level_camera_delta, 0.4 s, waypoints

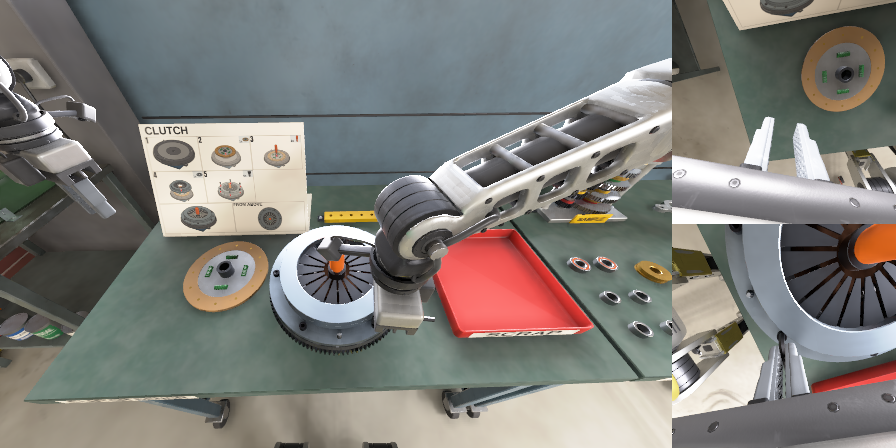R 74 351 150, 1 100 0, 9 0 100, 5. L -419 259 299, 0 100 -1, 94 0 -35, 24. Base. Head 0 45. Camera 490, 0 71 71, 100 0 0

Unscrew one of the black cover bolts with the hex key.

R499500499500495500495 B500500500
